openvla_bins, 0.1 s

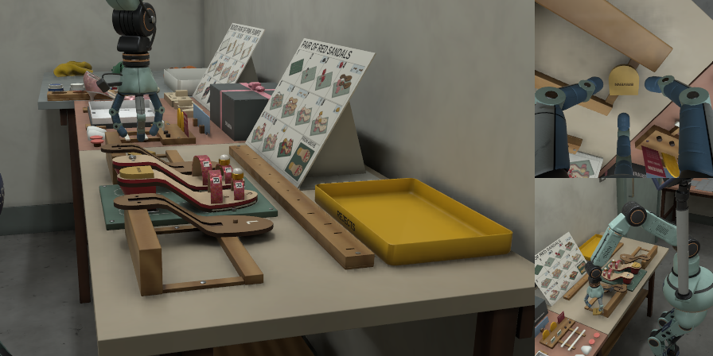R -293 -105 1550, -1 96 27, -28 -26 92, 59, tips 0 -37 146, 33 19 147, -33 19 147. Base. Camera 377, 1 -96 -27

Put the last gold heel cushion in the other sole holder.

128 121 126 128 128 128 107 128 128 128 128 128 128 128 128 128 128 128 128
